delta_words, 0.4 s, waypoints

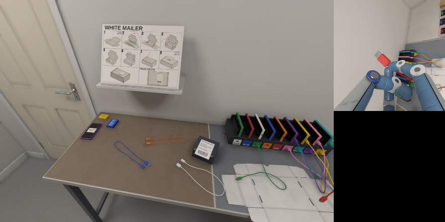R 620 79 284, 69 46 56, -30 89 -35, 13, tips 0 28 102, 5 4 143, -7 3 144. Base. Camera 721, 0 60 80, 100 0 0

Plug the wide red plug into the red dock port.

R right 79 down 35 tipaway 3 ccw 6 tipleft 1 close 4t500500499i489497494m507500498 B500500500
